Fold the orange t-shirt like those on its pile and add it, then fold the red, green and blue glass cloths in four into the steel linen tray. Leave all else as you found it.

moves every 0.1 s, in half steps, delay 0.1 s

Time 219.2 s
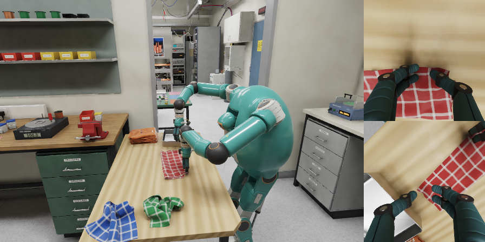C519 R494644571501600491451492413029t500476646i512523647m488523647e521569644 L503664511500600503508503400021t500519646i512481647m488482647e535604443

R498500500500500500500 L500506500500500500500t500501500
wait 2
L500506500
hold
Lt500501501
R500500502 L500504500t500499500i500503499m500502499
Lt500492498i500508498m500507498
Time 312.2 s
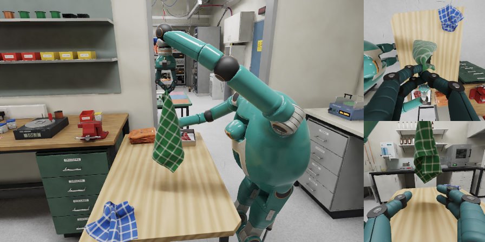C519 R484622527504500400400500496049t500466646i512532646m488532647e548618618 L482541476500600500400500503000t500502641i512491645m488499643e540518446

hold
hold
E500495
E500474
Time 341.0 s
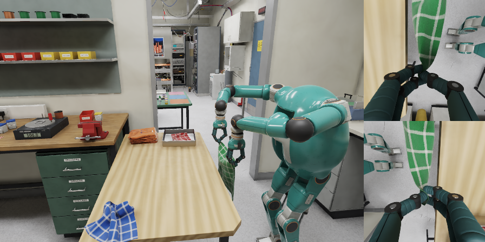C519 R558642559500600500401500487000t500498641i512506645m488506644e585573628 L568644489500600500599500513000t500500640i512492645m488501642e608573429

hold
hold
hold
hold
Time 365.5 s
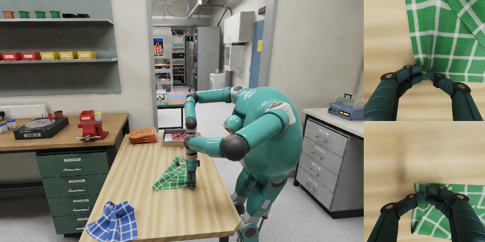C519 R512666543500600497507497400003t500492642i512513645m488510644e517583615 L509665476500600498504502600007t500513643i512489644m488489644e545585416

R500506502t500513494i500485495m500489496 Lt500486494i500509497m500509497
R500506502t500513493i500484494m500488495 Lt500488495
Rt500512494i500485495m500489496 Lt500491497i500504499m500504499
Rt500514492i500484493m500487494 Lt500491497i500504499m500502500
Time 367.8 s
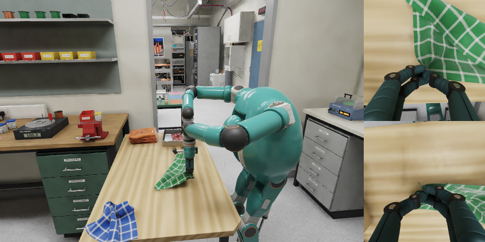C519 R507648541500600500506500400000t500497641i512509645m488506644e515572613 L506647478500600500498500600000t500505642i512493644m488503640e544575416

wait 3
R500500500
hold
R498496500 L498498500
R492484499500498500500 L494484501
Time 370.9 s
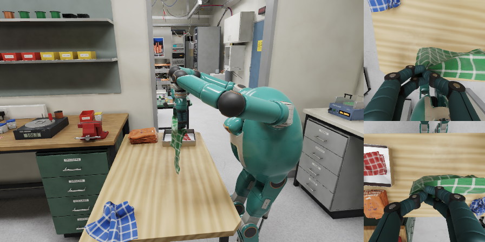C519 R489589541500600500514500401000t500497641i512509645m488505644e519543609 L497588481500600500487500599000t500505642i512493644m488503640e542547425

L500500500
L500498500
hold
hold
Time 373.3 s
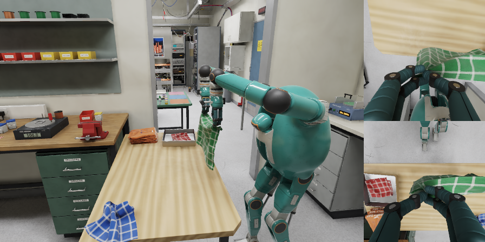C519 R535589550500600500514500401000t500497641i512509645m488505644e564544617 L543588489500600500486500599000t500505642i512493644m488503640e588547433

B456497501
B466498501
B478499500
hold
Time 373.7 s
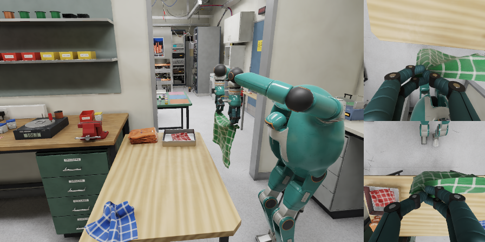C519 R555589553500600500515500401000t500497641i512509645m488505644e583544621 L563588493500600500486500599000t500505642i512493644m488503640e608547437

hold
hold
hold
hold
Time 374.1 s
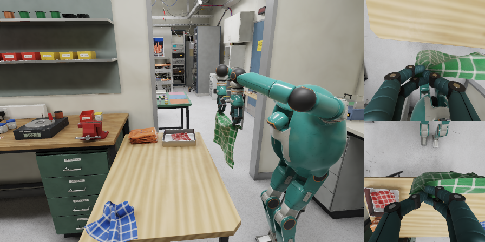C519 R556589554500600500515500401000t500497641i512509645m488505644e585544621 L564588494500600500486500599000t500505642i512493644m488503640e610547437

hold
hold
hold
hold
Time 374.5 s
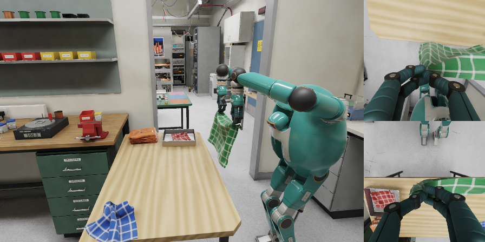C519 R556589554500600500515500401000t500497641i512509645m488505644e585543621 L565588494500600500486500599000t500505642i512493644m488503640e610547438

hold
hold
hold
R504522501 L504522501
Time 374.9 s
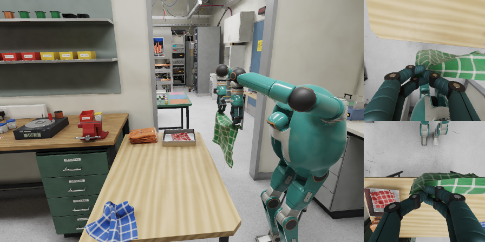C519 R556589554500600500515500401000t500497641i512509645m488505644e585543621 L565588494500600500486500599000t500505642i512493644m488503640e610547438

R510540501 L508542501
R512550502 L512550502
R510548501 L510548501
R508552501 L510552501
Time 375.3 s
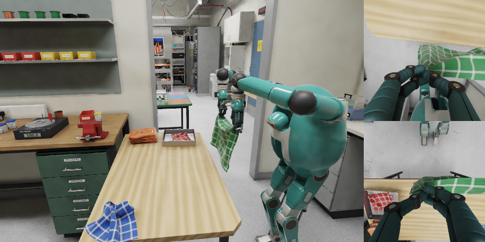C519 R558594554500600500515500401000t500497641i512509645m488505644e585547623 L566594494500600500486500599000t500505642i512493644m488503640e610550436

R508554501 L508554501
R506556501 L506554501
R506558501 L506558501
R506562501e497524506 L506562501
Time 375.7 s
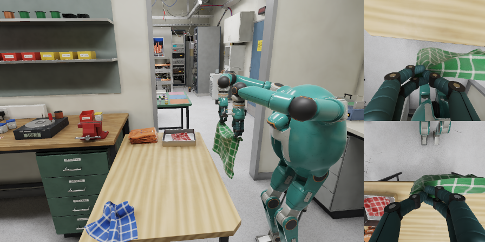C519 R560605554500600500515500401000t500497641i512509645m488505644e584552625 L568605494500600500486500599000t500505642i512493644m488503640e610555434

R504564501e497524504 L506564501
R504566501e495528503 L506566501
R504566501 L504566501
R502562500 L504562501
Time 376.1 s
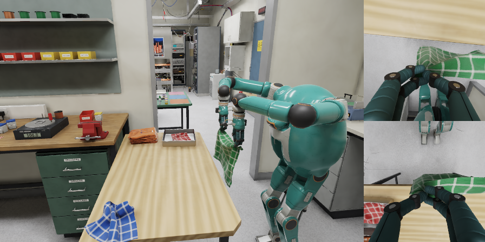C519 R561621554500600500515500401000t500497641i512509645m488505644e583558625 L569620494500600500486500599000t500505642i512493644m488503640e610562433

R502556500 L504554503
R500550500 L502550502
R498544500 L498544500
R492540499 L492540499
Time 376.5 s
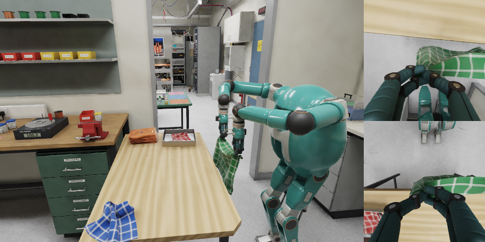C519 R561633554500600500515500401000t500497641i512509645m488505644e582565625 L570632495500600500486500599000t500505642i512493644m488503640e609568432

R488538498 L488538498
R484534498 L486534498
R480530499 L480530497
R478524499 L478524497
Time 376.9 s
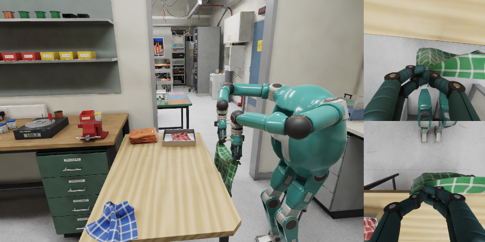C519 R559641554500600500515500401000t500497641i512509645m488505644e581569624 L567640494500600500486500599000t500505642i512493644m488503640e608573433

R478520497 L478520497
R477514495 L476514497
R476510497 L476510497
R474506496e496498485 L474508496
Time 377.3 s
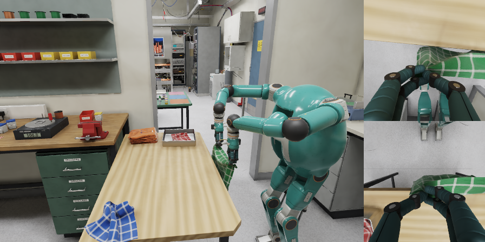C519 R554646553500600500515500401000t500497641i512509645m488505644e581572622 L563645493500600500486500599000t500505642i512493644m488503640e607576436

R472506496 L472506496
R468504496 L468506496
R468506496 L466506495
R464504495 L464504495
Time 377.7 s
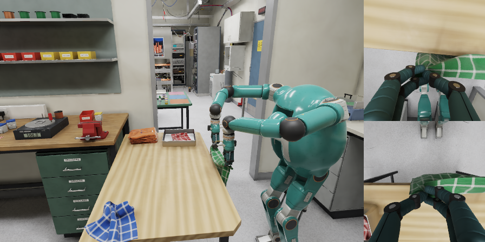C519 R548647553500600500515500401000t500497641i512509645m488505644e580573619 L557646493500600500486500599000t500505642i512493644m488503640e605577438

R462504495 L462504495
R460502494 L460504494
R460502494 L460502494
R458502494 L458502494
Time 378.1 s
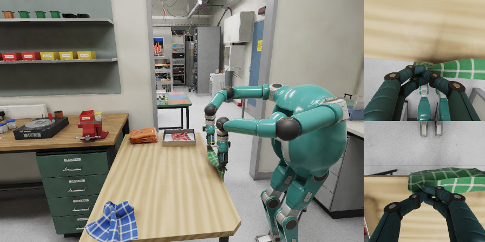C519 R540648552500600500515500401000t500497641i512509645m488505644e579574614 L549647491500600500486500599000t500505642i512493644m488503640e603578443

R458502494 L458502494
R474500496 L474502496
hold
R500498500 L500498500
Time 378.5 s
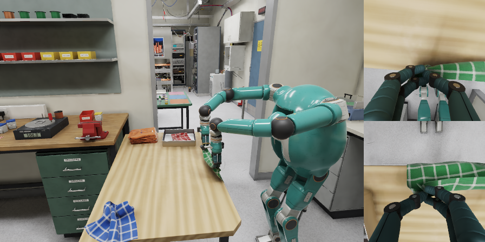C519 R533648550500600500515500401000t500497641i512509645m488505644e578576608 L541647490500600500486500599000t500505642i512493644m488503640e601579448

hold
hold
B502500500
B509500500
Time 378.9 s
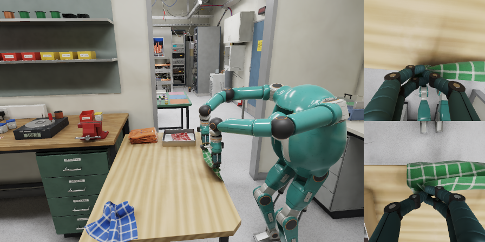C519 R533648550500600500515500401000t500497641i512509645m488505644e578576608 L541647490500600500486500599000t500505642i512493644m488503640e601579448

B520500500
B533500500
R492506499 B544500501
B554500501
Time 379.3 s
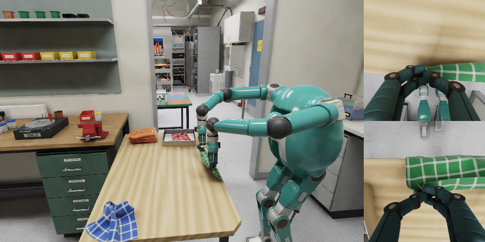C519 R526647549499600500515500401000t500497641i512509645m488505644e570576607 L534647489500600500486500599000t500505642i512493644m488503640e593579447

L496502499 B560500500
B564500500
B565500501
B564500501
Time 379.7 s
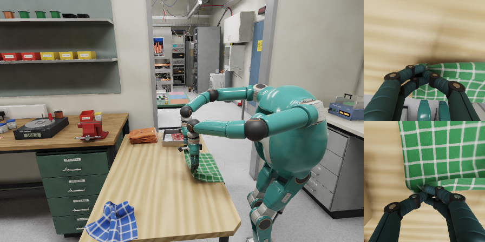C519 R500648546500600500515500401000t500497641i512509645m488505644e546576604 L509647486500600500486500599000t500505642i512493644m488503640e569579443

B559500500
B551500500
B542500500
B532500501
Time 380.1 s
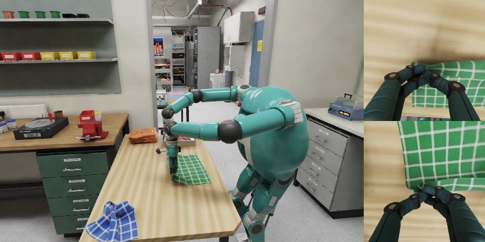C519 R477648542500600500515500401000t500497641i512509645m488505644e520576600 L485648482500600500485500599000t500505642i512493644m488503640e543579440

B520500501
hold
hold
hold
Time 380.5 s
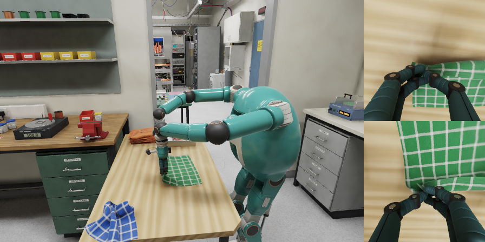C519 R464649540500600500515500401000t500497641i512509645m488505644e510576598 L473648480500600500485500599000t500505642i512493644m488503640e534579438

hold
hold
hold
hold
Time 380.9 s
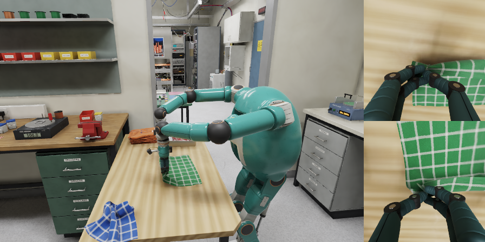C519 R466648540500600500515500401000t500497641i512509645m488505644e511576598 L474647480500600500485500599000t500505642i512493644m488503640e534579438

hold
hold
hold
R512486504 L516486502
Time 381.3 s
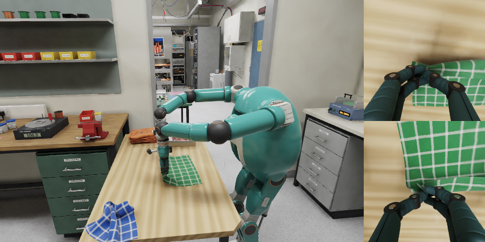C519 R466648540500600500515500401000t500497641i512509645m488505644e511576598 L474647480500600500485500599000t500505642i512493644m488503640e534579438

R525472508500498500500 L531472507500498500500
R533470509500496500500 L537466507500496500500
R533478509 L537474507500496500500
R531484507500498500500 L535482507
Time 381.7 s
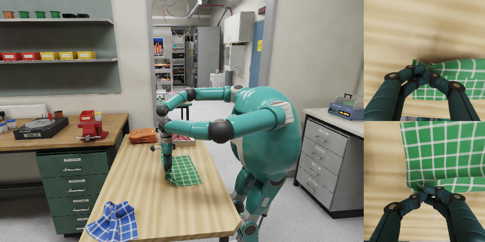C519 R470644542500600500517500401000t500497641i512509645m488505644e511573603 L479643481500600500484500599000t500505642i512493644m488503640e536576434

R529488506500498500500 L533486507500498500500
R531492509 L535492507500496498500
R533496509500498498500 L537496507
R535504507 L538504505
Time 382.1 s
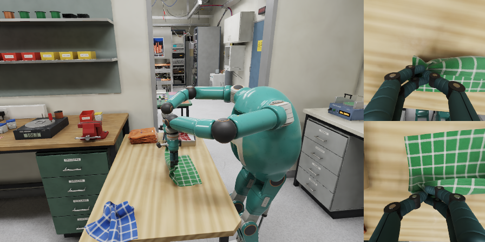C519 R477641543499600500518500402000t500497641i512509645m488505644e512571608 L487640483500600500482500598000t500505642i512493644m488503640e538574430

R535512507 L536510505
R535520507 L535518507
R535524507 L535524507
R535526507e504504513 L535528507
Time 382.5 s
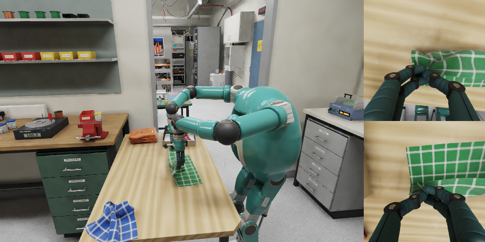C519 R484643545500600500519500402000t500497641i512509645m488505644e513572612 L495642484500600500481500598000t500505642i512493644m488503640e540575427

R531526507 L533526507
R527526506 L529524506
R527528506 L528526504
R525524506 L526524504
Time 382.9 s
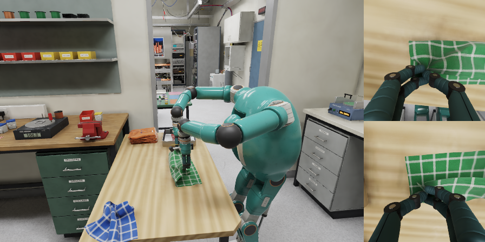C519 R490648546500600500519500402000t500497641i512509645m488505644e514574615 L501647486500600500481500598000t500505642i512493644m488503640e542577425

R524524503 L523524505
R524526503 L523526505
R521526505 L521526505
R520526505 L520526503
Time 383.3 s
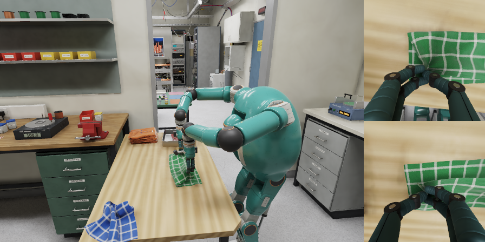C519 R496654547500600500519500402000t500497641i512509645m488505644e515576617 L507653487500600500481500598000t500505642i512493644m488503640e543580424

R516526504 L518526503
R512516502 L510516503
L504504503502500500500
hold
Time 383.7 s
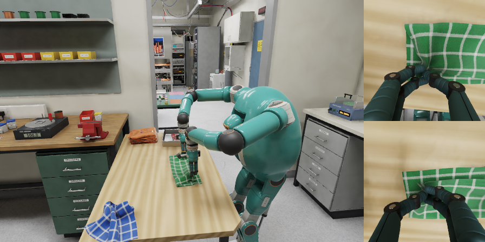C519 R500659548500600500519500402000t500497641i512509645m488505644e516579618 L511658487500600499481501598000t500505642i512493644m488503640e543583424

hold
hold
hold
R504504501 L504504501501500496500
R508510501 L508508501501500492500
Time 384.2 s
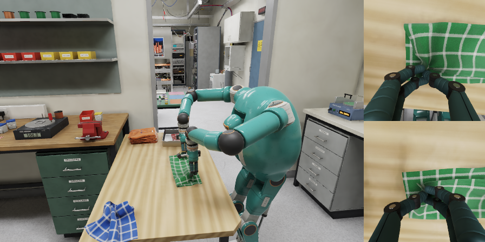C519 R500659548500600500519500402000t500497641i512509645m488505644e516579618 L511658488500600500481500598000t500505642i512493644m488503640e544583423

R512514502 L512514502502500486500
R514514502 L512514502500500484500
R514516502 L514516502501500482500
R514516504 L514514504502500484500
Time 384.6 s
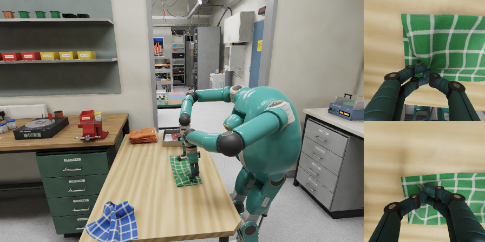C519 R503662548500600500519500402000t500497641i512509645m488505644e516581618 L513660488511599501481501598000t500505642i512493644m488503640e543585424

R514514504 L512512504502500486500
R512512504 L510510501502500488500t500477485m500509495
R505508505t500514492i500484493m500488494 Lt500483490i500515493m500504498
R501502504t500499500i500496498m500499499 L503502494t500498499i500503499m500492504
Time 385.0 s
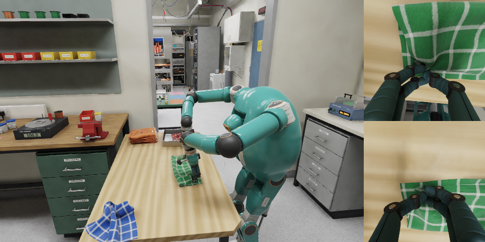C519 R505665549500600500519500402000t500497641i512509645m488505644e517582619 L516663489520598503481501598000t500505642i512493645m488503640e542588426

R499500506t500490504i500504501m500508502 L501500492t500509503i500494502m500485506
R499500506t500486505i500507502m500511503 L501500492t500511503i500492502m500485505
R497500508t500484504i500509502m500512502 L501500494t500513503i500490502m500486504
R497500506t500492502i500505501m500506501 L501500494t500506501i500495501m500493501
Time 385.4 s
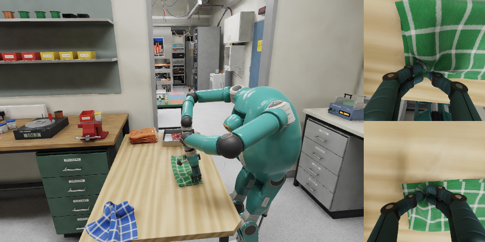C519 R505665550500600500519500402006t500489644i512511646m488511646e517582620 L516663487520598503481501598004t500511645i512489646m488491645e543588425

R499500506t500495500i500505500m500505500 L501500494t500505500i500494500m500493500
R499500506i500504500m500503500 L501500494i500496500m500496500
R499500506t500496500i500505500m500505500 L501500494t500505500i500494500m500494500
R499500508t500497500m500503500 L501500492i500496500m500496500
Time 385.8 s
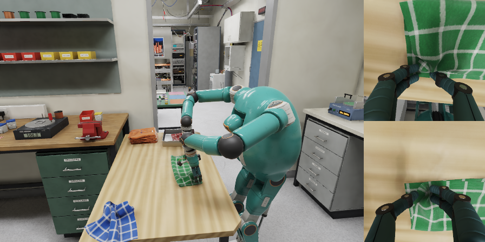C519 R505665551500600500519500402023t500479646i512519647m488519647e517582621 L517663486520598503481501598021t500520645i512481647m488481646e544587424

R499500508t500495500i500505500m500505500 L501500492t500506500i500495500m500494500
R499500506 L501500494i500496500
hold
hold
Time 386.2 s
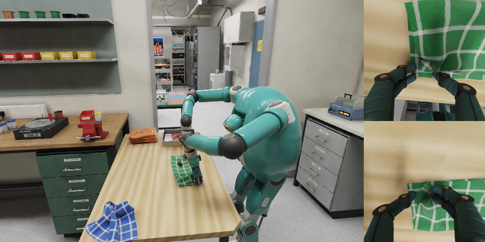C519 R505665553500600500519500402032t500475646i512524647m488524647e518582622 L517663485520598503481501598032t500525646i512476647m488476646e544587423

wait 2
R500488500 L498488500
R500474500 L494476499500500502500
R500462500e498472502 L490464501499500506500
R502458498 L490460501499500506500
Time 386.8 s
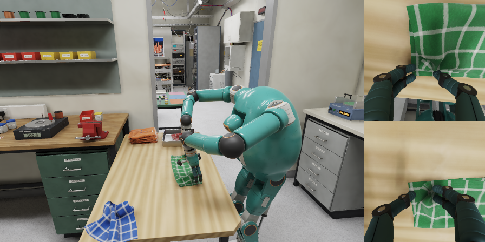C519 R505663553500600500519500402034t500474646i512525647m488525647e518580623 L517661484520598503481501598034t500526646i512475647m488475647e544586423

R500456498 L490456499499500506500
R500454498 L488456498
R500460498 L490462501499500504500
R502470500 L492472501499500504500
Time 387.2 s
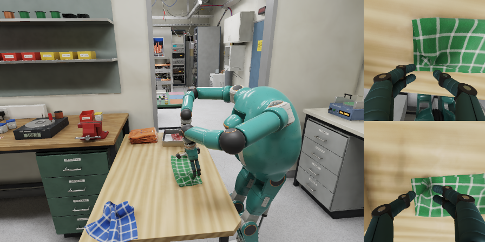C519 R505653553500600500519500402034t500474646i512525647m488525647e518574624 L514651484516599502481501598034t500526646i512475647m488475647e544581422

R500484500 L496484501
R500494500
R500500498500498500500 L500498500
hold
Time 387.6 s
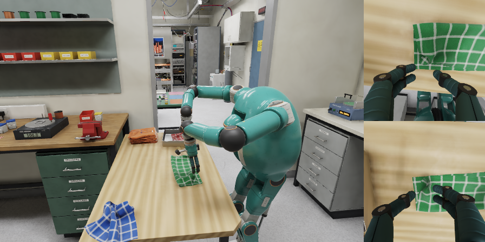C519 R505649553500600500519500402034t500474646i512525647m488525647e518572624 L513648485514599502481501598034t500526646i512475647m488475646e544579422

R500500500
R500500498 L498502502
R501500490500500502500 L483502508
R503500478499500506500 L468502514498500502500
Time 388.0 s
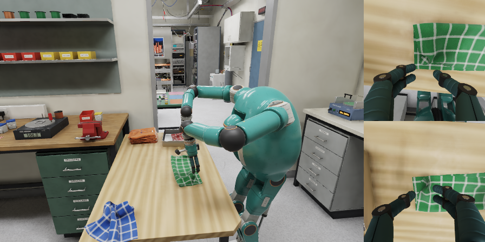C519 R505649552500600500520500402034t500474646i512525647m488525647e518572624 L513647485514599502481501598034t500526646i512475647m488475646e544579422

R506502473497500506500 L463500519e480494529
R506504473497500506500 L465502519498500502500
R506504473497500506500 L465502521
R504504470497500506500 L467506521500500502500
